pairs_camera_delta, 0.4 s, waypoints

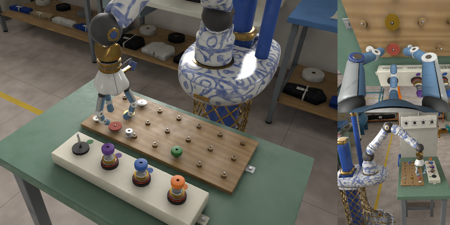R -153 5 882, -3 78 62, 46 56 -69, 47, tips 0 -32 147, 28 16 146, -27 16 146. Base. Camera 1498, 2 -79 -62

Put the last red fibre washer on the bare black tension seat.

position x=-1 y=+21 z=+16 grip=+1 thumb thumb_x=+0 thumb_y=+1 thumb_z=+0 index index_x=-1 index_y=+0 index_z=+0 middle middle_x=+0 middle_y=+0 middle_z=+0 | base forward=+0 left=+0 turn_left=+0.0
